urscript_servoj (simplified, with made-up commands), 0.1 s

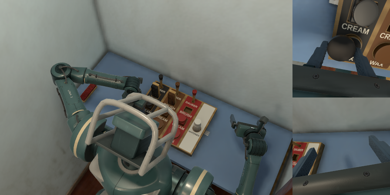R joints 11 28 6 124 -131 77 3, 502 -249 127, 74 40 -55, 35 -92 -19, 110. L joints 96 61 -104 131 86 -82 -110, 338 220 71, 0 0 -100, 0 -100 0, 55. Torso joints 336. Base. Camera -233 -288 1369, 42 33 -84, 52 -85 -7
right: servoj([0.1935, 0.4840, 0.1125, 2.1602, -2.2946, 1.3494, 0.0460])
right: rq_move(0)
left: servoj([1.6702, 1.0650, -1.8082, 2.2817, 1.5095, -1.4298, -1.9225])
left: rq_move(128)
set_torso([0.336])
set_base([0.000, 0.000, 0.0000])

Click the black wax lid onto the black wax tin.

left: servoj([1.6364, 0.9924, -1.8090, 2.2827, 1.4802, -1.4078, -1.8440])
left: rq_move(154)
set_base([0.000, 0.000, -0.0002])
